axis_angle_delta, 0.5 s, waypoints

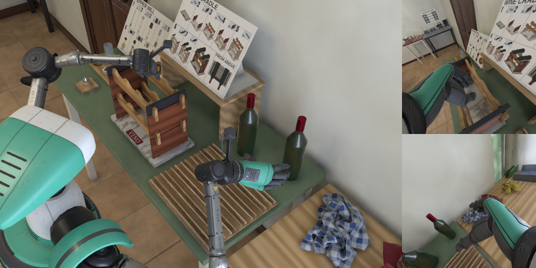R 560 -263 1216, 71 41 -57, 50 -87 -1, 96, tips 15 -12 123, 21 106 124, 4 106 125, -13 107 122, -28 104 102. L 548 296 1199, 41 3 -91, -13 -99 -9, 20, tips 15 -29 124, 21 -65 126, 4 -64 125, -13 -65 122, -27 -67 110. Base. Camera -37 -749 2087, 42 56 -71, 80 -61 0

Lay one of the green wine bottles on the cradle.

right position: 0.2 0.8 0.1; rotation: -0.97 0.24 0.02 0.4; thumb: 0.0 0.0 0.0; index: 0.0 0.0 0.0; middle: 0.0 0.0 0.0; ring: 0.0 0.0 0.0; little: 0.0 0.0 0.0
left position: 0.2 0.8 -0.3; rotation: -0.91 0.40 0.05 0.9; gripper: 2.0; thumb: 0.0 0.0 0.0; index: 0.0 0.0 0.0; middle: 0.0 0.1 0.0; ring: 0.0 0.0 0.0; little: 0.0 0.1 0.0
base: 2.7 10.8 -0.3
